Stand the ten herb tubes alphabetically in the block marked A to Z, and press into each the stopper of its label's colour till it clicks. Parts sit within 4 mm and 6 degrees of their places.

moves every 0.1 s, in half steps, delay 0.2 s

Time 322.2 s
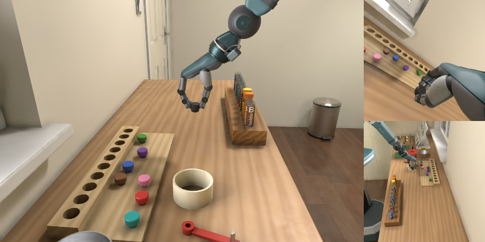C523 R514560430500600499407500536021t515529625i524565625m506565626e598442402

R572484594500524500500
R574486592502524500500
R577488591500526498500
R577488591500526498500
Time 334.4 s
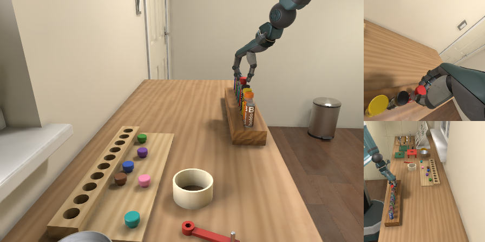C523 R554560485500600500438500578021t515529624i524565625m507565625e612442419

R502506500
R504512501
R502516500
R500516500
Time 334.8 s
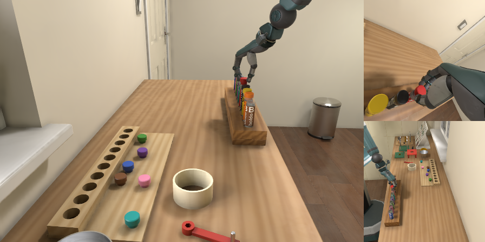C523 R555561485500600500438500578021t515529624i524565625m507565625e612442419

R500510500
hold
hold
R500506500t502518495i498490497m499491496
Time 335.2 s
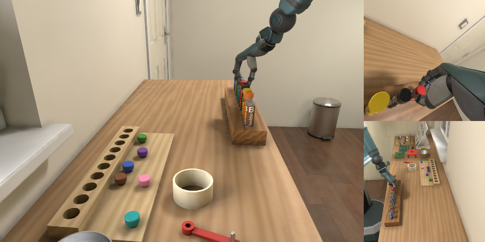C523 R555563485500600500438500578021t515529624i524565625m507565625e611443421

R500514500t503529489i497484495m499485494
R500520500t504536485i497481493m499482492
R500524498t504537484i497480493m499482492
R502528499
R502530499t505537483i497482493
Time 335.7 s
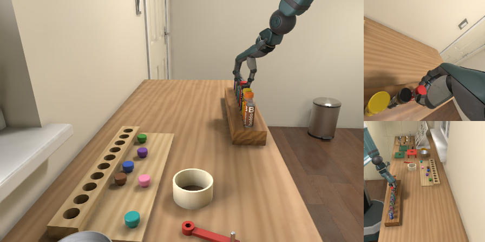C523 R554564486499600501438499578019t515529624i524564625m506564624e610444422

R502528499
R502524499
R502506500
R502490500
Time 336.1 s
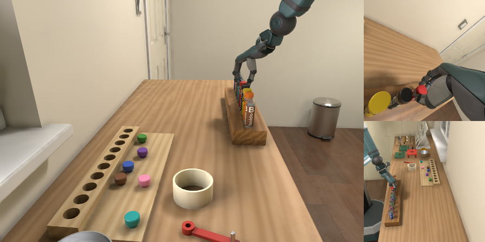C523 R554565486499600501438499578019t515530624i523565625m505563624e609444422

R502488500
hold
hold
R500498500
